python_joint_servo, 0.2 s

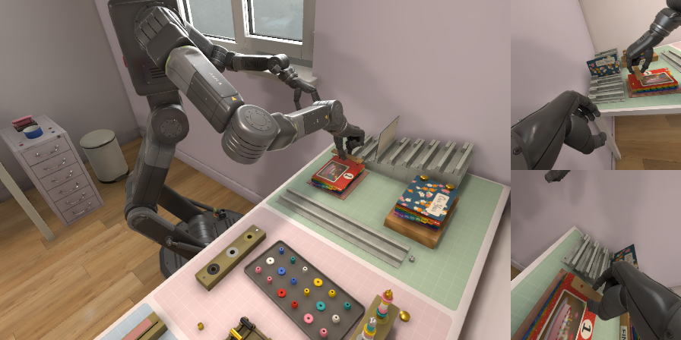R joints 34 56 -54 94 44 -40 10, 503 -316 79, 12 -13 -98, 89 45 5, 9, tips 14 30 125, 15 64 125, 6 44 72, -10 40 64, -21 39 58. L joints 41 21 -58 86 52 -44 16, 491 -41 116, -6 -37 -93, -80 58 -18, 31, tips 15 -24 124, 21 -70 125, 4 -69 125, -12 -70 122, -28 -72 109. Torso joints 394. Base. Camera 1 -998 644, 21 77 -60, 95 -31 -7
right.servo_j([0.595, 0.975, -0.940, 1.635, 0.771, -0.704, 0.173])
right.gripper.move(0.009)
right.move_thumb(0.014, 0.030, 0.125)
right.move_index(0.015, 0.064, 0.125)
right.move_middle(0.006, 0.044, 0.072)
right.move_ring(-0.010, 0.040, 0.064)
right.move_little(-0.021, 0.039, 0.058)
left.servo_j([0.716, 0.371, -1.009, 1.503, 0.907, -0.763, 0.280])
left.gripper.move(0.031)
left.move_thumb(0.015, -0.024, 0.124)
left.move_index(0.021, -0.070, 0.125)
left.move_middle(0.004, -0.069, 0.125)
left.move_ring(-0.012, -0.070, 0.122)
left.move_little(-0.028, -0.072, 0.109)
torso.move(0.394)
base.move(0.000, 0.000, 0.000)

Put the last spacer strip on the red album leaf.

right.servo_j([0.646, 0.917, -0.974, 1.546, 0.841, -0.680, 0.056])
right.gripper.move(0.006)
right.move_thumb(0.015, 0.032, 0.124)
right.move_index(0.016, 0.062, 0.125)
right.move_middle(0.006, 0.044, 0.073)
right.move_little(-0.021, 0.039, 0.059)
left.servo_j([0.716, 0.371, -1.009, 1.504, 0.907, -0.763, 0.280])
left.move_middle(0.004, -0.070, 0.125)
